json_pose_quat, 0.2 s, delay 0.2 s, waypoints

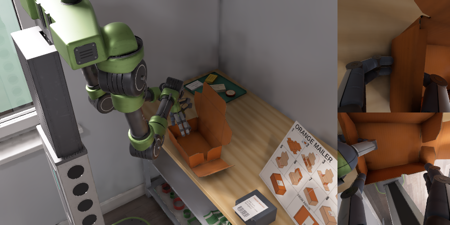R 423 58 120, 3 -31 -95, -11 -95 30, 126, tips 0 -73 147, 12 73 147, -12 74 147. L 515 120 11, 29 -31 -90, -16 -95 27, 8, tips 0 16 129, 12 -9 130, -12 -10 130. Base. Camera -287 -1188 1296, 37 70 -60, 86 -51 -6
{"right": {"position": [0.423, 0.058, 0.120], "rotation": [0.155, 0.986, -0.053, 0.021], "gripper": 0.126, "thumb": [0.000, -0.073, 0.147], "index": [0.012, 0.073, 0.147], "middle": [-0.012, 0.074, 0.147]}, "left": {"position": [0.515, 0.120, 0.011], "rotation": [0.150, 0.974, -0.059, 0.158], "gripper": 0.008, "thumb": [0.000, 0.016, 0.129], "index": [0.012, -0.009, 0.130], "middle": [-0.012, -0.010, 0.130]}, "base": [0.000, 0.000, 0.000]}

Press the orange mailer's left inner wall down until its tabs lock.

{"right": {"position": [0.423, 0.053, 0.115], "rotation": [0.216, 0.975, -0.059, 0.015], "gripper": 0.114, "thumb": [0.000, -0.065, 0.149], "index": [0.012, 0.074, 0.147]}, "left": {"position": [0.516, 0.121, 0.011], "rotation": [0.152, 0.974, -0.057, 0.159], "gripper": 0.000, "thumb": [0.000, 0.012, 0.127], "index": [0.012, -0.008, 0.130], "middle": [-0.012, -0.008, 0.129]}}
